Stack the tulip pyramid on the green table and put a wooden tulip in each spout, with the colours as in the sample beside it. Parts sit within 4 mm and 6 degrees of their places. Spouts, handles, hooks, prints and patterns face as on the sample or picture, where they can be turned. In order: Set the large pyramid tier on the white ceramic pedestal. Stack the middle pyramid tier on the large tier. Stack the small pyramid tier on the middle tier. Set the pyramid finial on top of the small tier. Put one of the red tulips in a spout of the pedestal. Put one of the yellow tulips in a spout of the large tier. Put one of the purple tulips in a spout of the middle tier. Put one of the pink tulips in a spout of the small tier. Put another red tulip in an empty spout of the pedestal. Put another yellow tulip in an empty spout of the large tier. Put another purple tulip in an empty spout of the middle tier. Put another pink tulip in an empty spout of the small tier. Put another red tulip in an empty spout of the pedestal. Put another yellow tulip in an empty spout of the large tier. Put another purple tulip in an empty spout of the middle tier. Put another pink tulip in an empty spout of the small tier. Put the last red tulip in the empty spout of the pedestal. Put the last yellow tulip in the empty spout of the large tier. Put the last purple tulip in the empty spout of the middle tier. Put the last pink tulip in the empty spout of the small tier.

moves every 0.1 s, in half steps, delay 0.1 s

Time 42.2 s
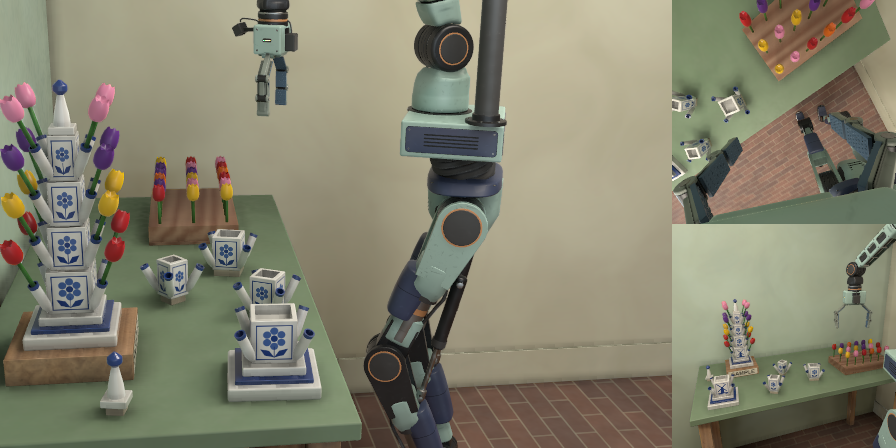C516 R469581733500600500521500598138e537463759

hold
B500501500
B499504500
B499508500
B498513500
B498517500
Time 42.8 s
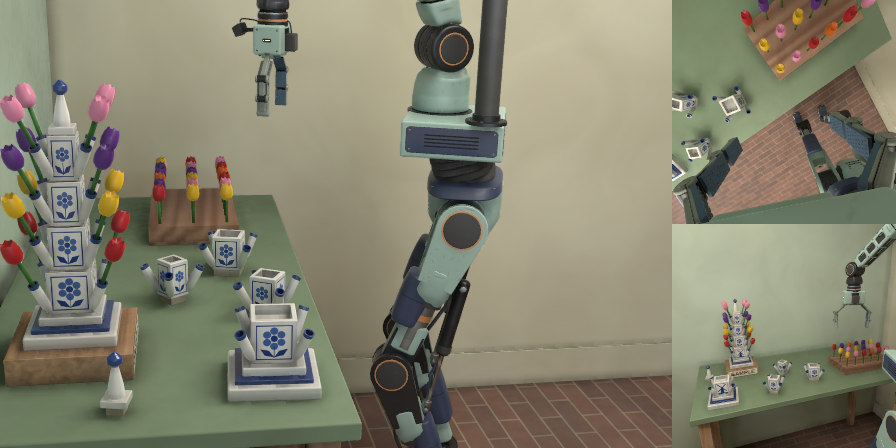C516 R469581732500600500521500598138e537463757

B497521500
B497524500
B496527500
B496530500
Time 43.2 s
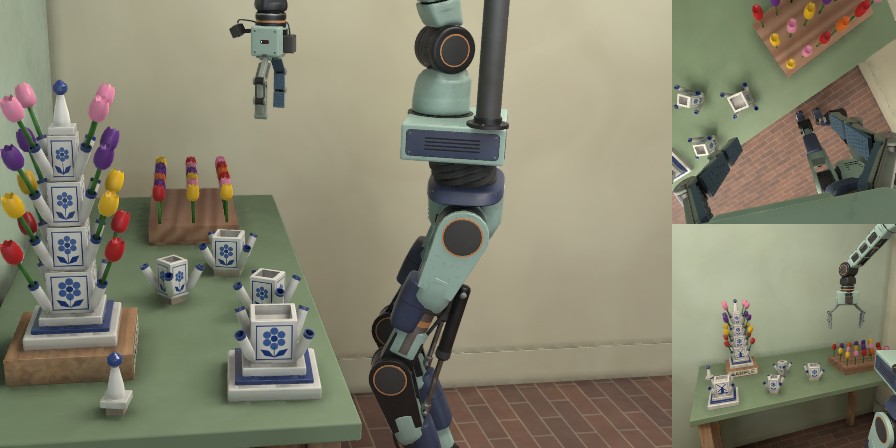C516 R468581723500600500521500598138e537463748

B495532500
B495534500
B495536500
B495538500
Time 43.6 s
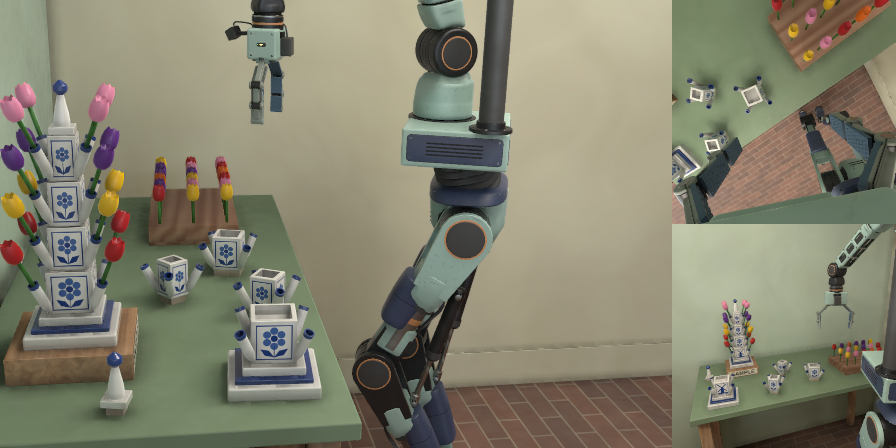C516 R467581709500600500521500598138e536463735

B495538500
B495538500
B495538500
B494537500
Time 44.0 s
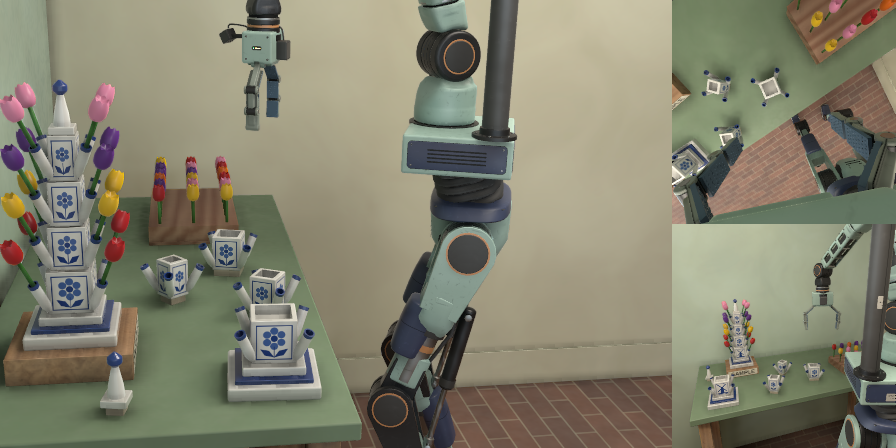C516 R466581692500600500521500598138e535463718

B495536500
B495534500
B496531500
B496528499
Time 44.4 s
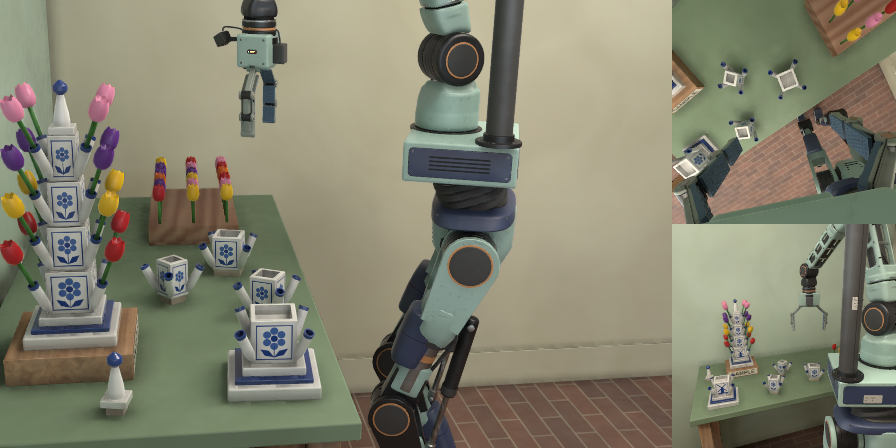C516 R465581676500600500521500598138e533463702

B496526499
B496524500
B497520501
B498516500
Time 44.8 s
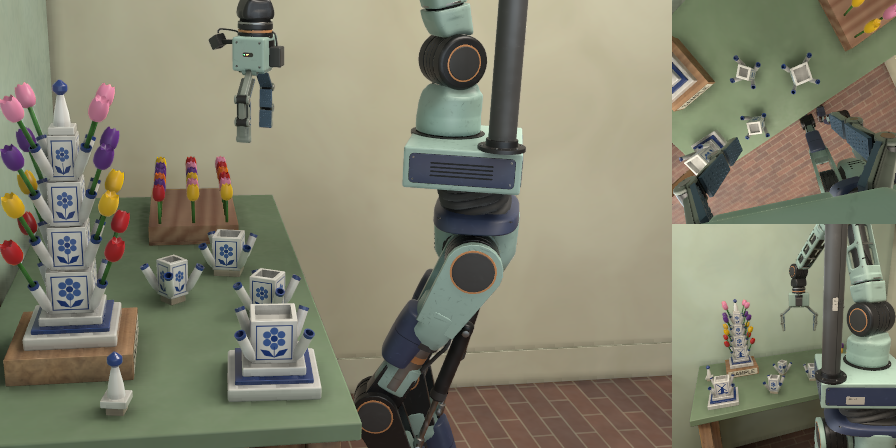C516 R464581666500600500521500598138e533463690

B499511500
B499507500
hold
hold
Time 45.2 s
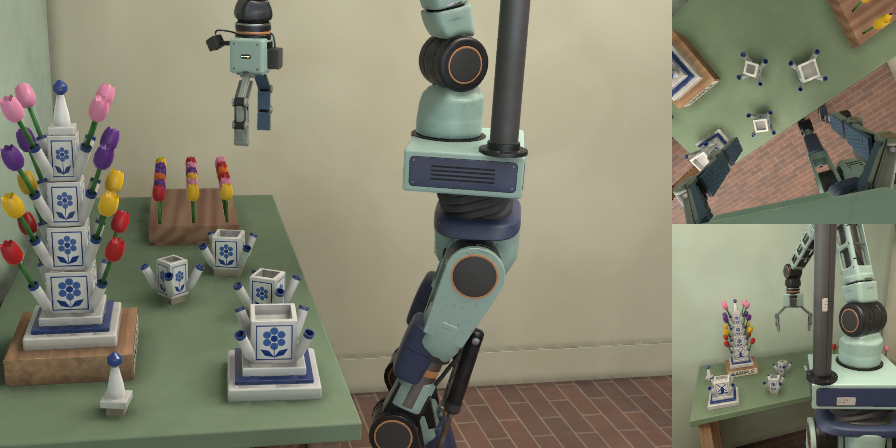C516 R463581659500600500521500598138e532463685

hold
hold
hold
R496510509500500500460
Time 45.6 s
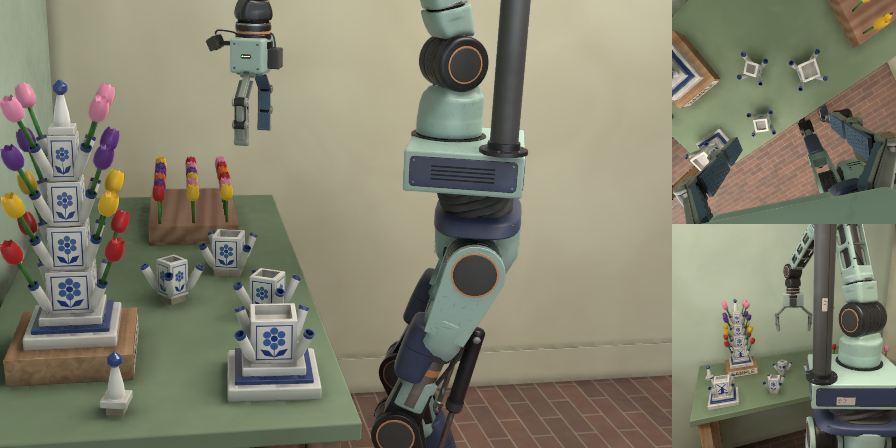C516 R464581659500600500521500598138e532463685

R490524522500500500460
R481542538500498500460
R475554551500496500460
R472564558500494500464
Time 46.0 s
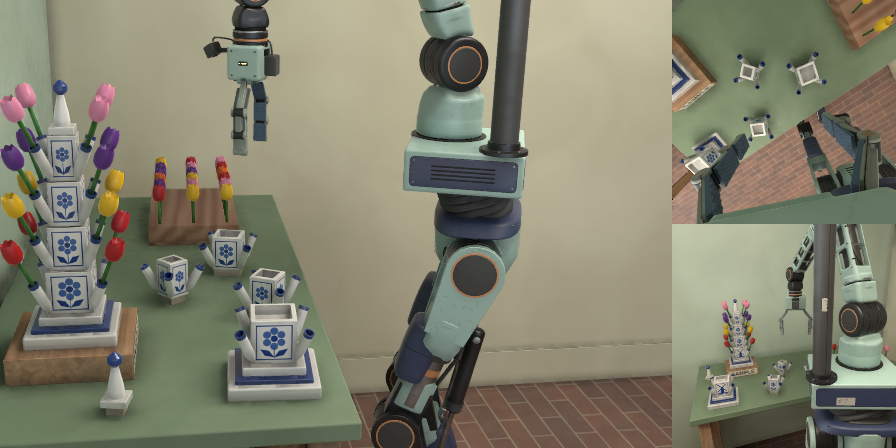C516 R461586663500600500520500598114e529464685

R470568562500494500500
R470570562500492500500
R470572562500492500500
R472574558502492501500
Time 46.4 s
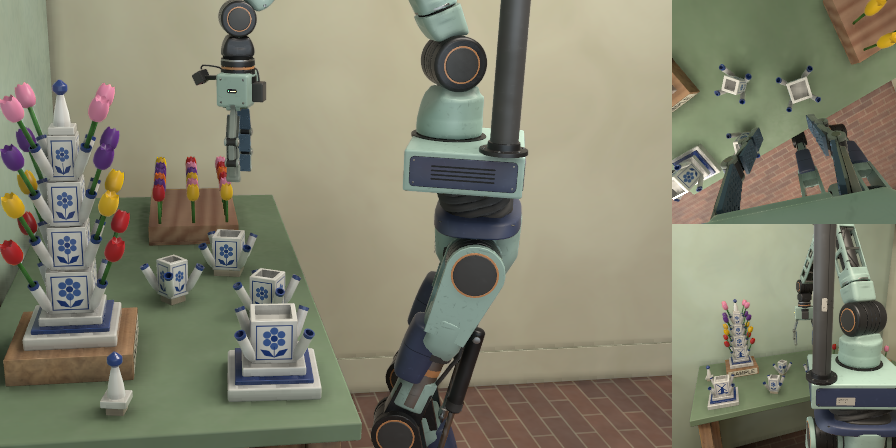C516 R455601676501600500515500599078e516469687

R474576552501492503500
R482574541
R487572530502496501500
R491556516
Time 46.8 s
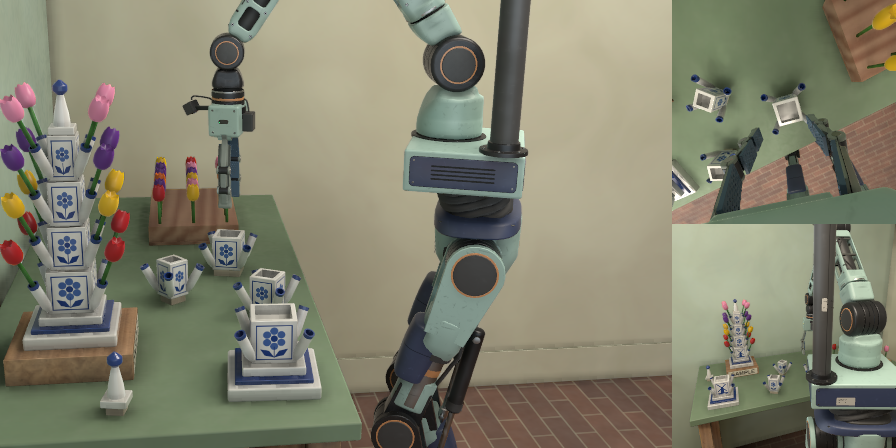C516 R450617688501600500510500600078e503478691

R497536505
R499516502
R500504500
hold
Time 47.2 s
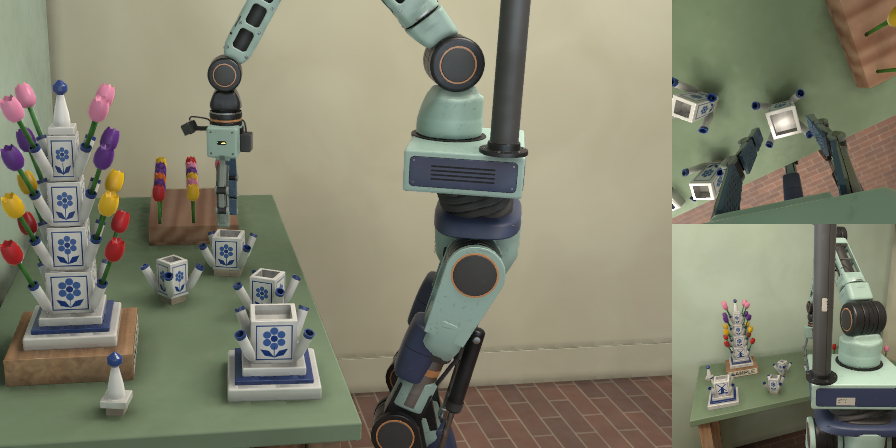C516 R448626690500600500509500600078e497483692

hold
R503514499
R504530498
R504546498
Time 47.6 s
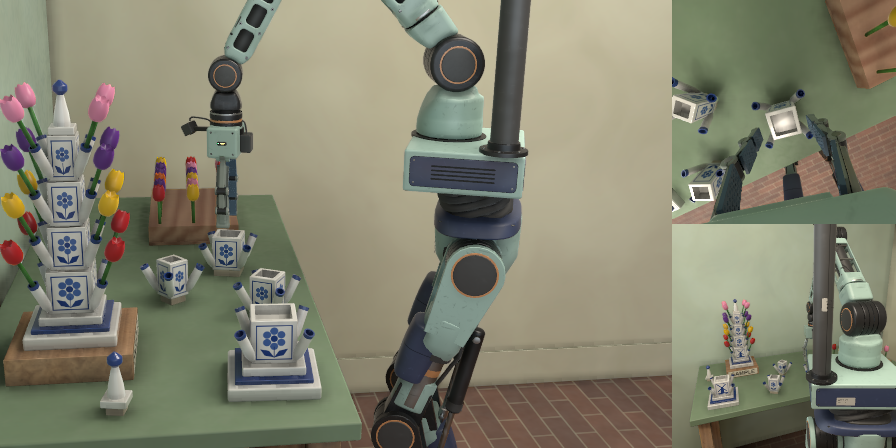C516 R449627690500600501509499600078e496484691

R503550499
R502542501
R500530500
R500514500
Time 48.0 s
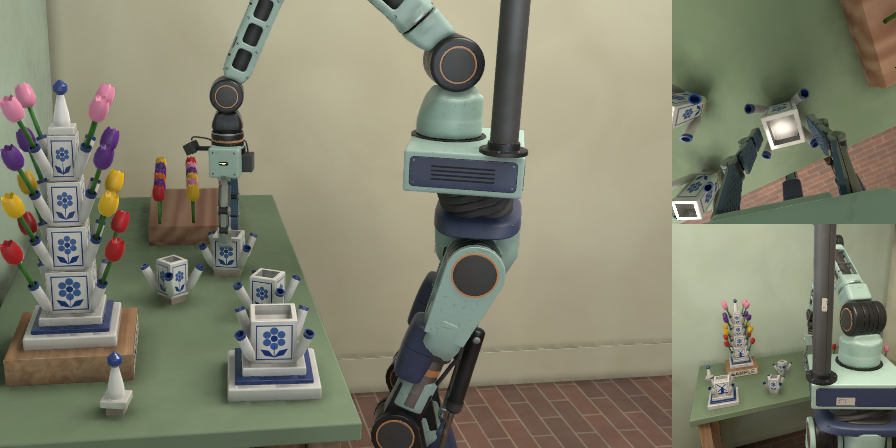C516 R449637690500600501509499600078e491490691

hold
hold
R500500500500500500460
R500500500500500500460
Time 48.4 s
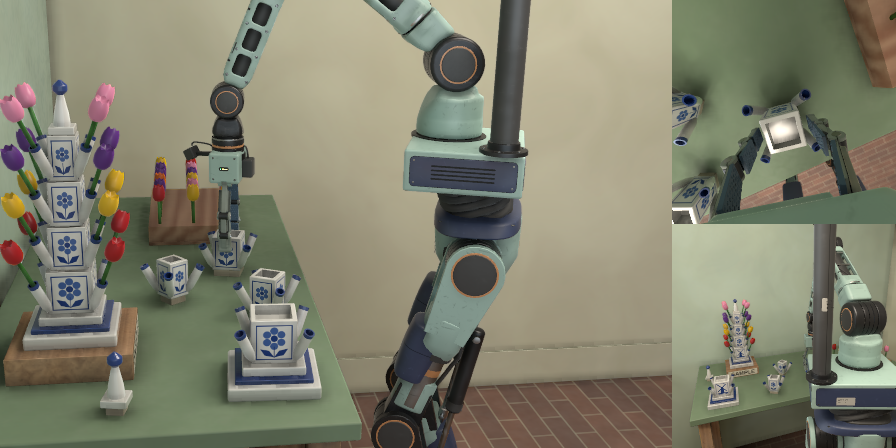C516 R449639690500600501509499600078e490491691

R498500499500500500460
R498500499500500500460
R500502500500500500460
R500502500500500500490
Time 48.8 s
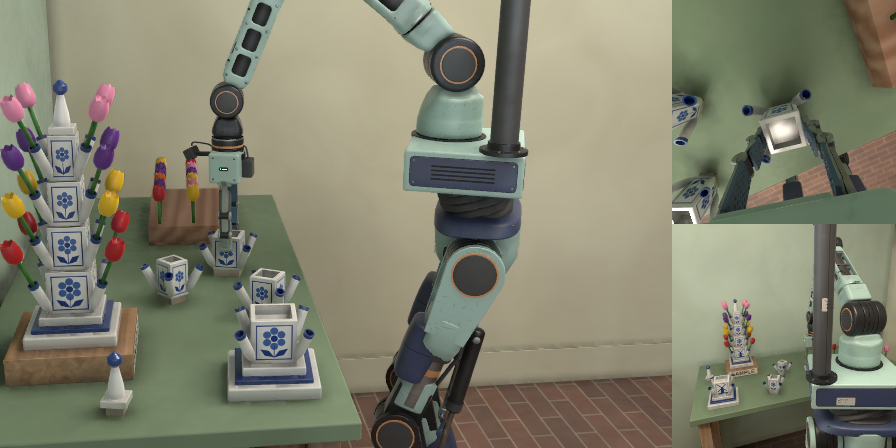C516 R449639690500600501509499600057e489491691

R500502500500500500490
R500502500500500500490
hold
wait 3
R500484500
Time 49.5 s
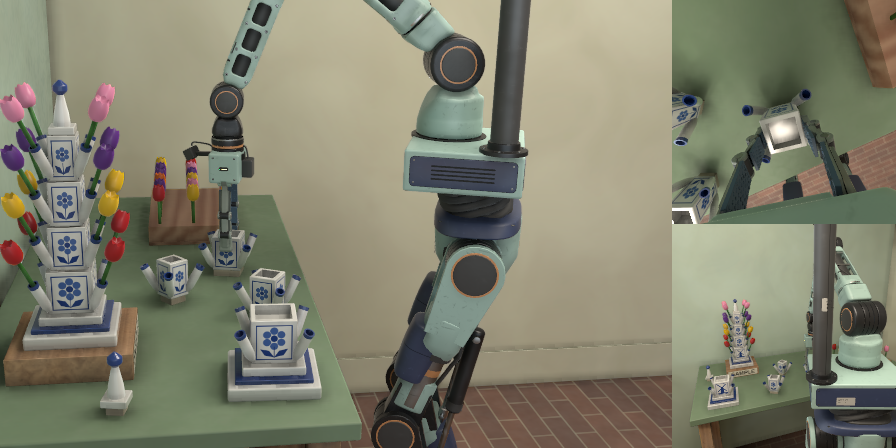C516 R449639690500600501509499600057e489491691

R499464497
R502438487
R509422470500498500500
R512428443
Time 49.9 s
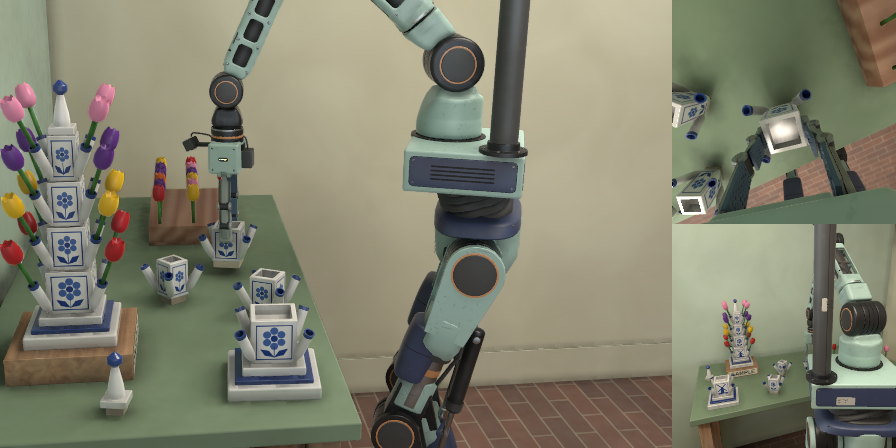C516 R449632688500600500509500600057e494486690

R517442419500496500500
R522456408
R522464404500496500500
R522468401500496500500
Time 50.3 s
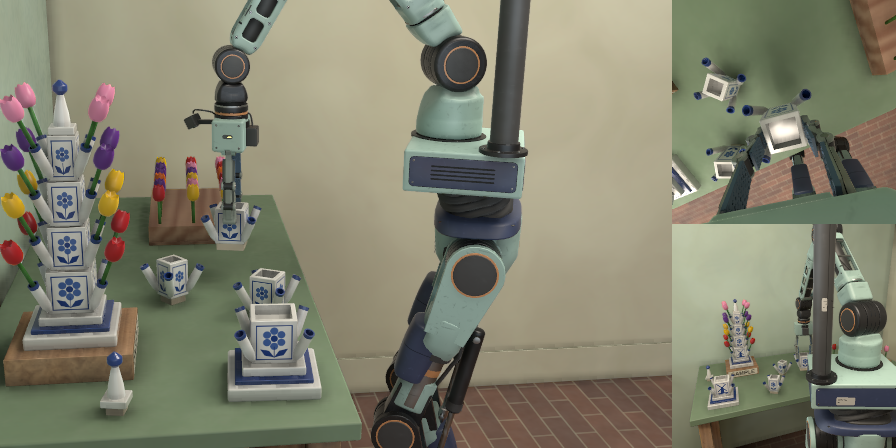C516 R452620675500600501506499600057e504478682

R520472400500496500500
R523474399497496501500
R524474402497496501500
R522474401500496500500
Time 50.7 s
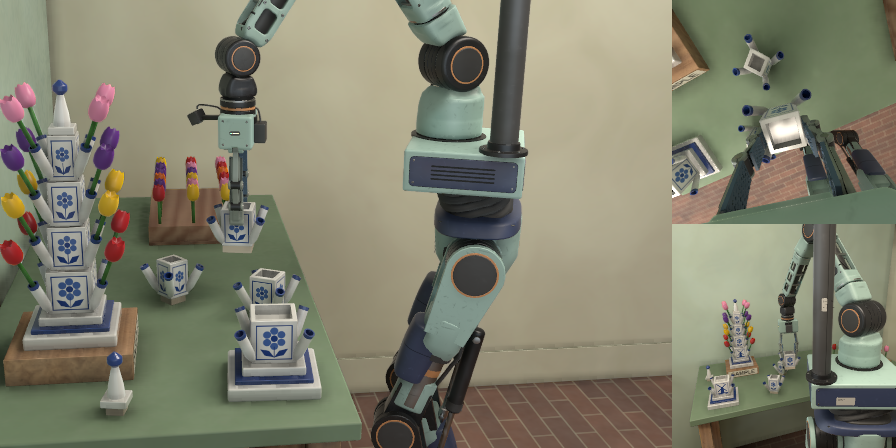C516 R458613651500600501503499600057e510476673

R521474398500496500500
R521476398499496502500
R523476399497496501500
R523476399498496499500
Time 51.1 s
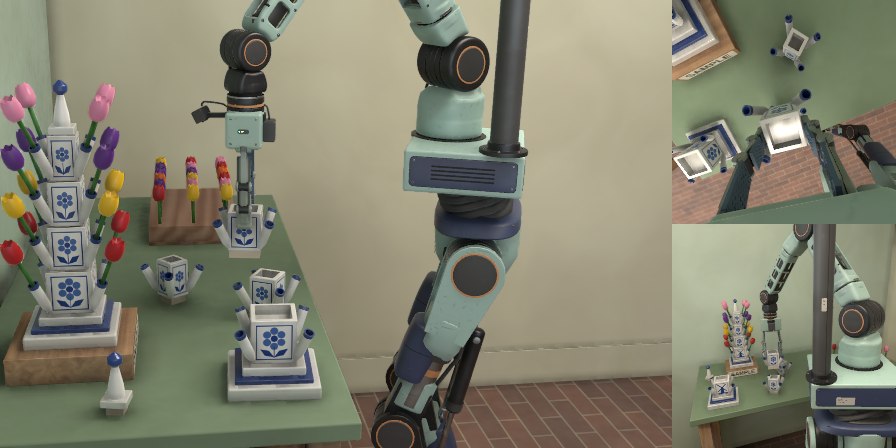C516 R463608629500600501500499600057e514476664

R522478401500496500500
R523478399499496502500
R525478400499496502500
R523478399497494501500
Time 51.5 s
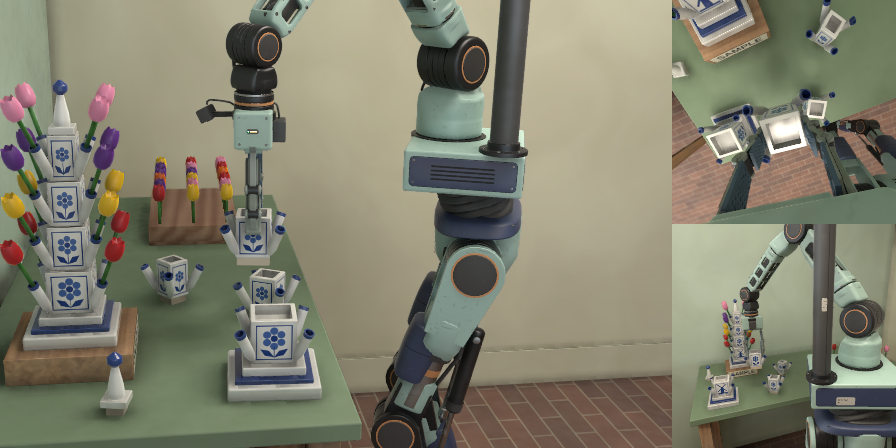C516 R468604607500600501497499600057e517479655

R523480399
R523484397500496500500
R523494399500496500500
R521512410497496501500
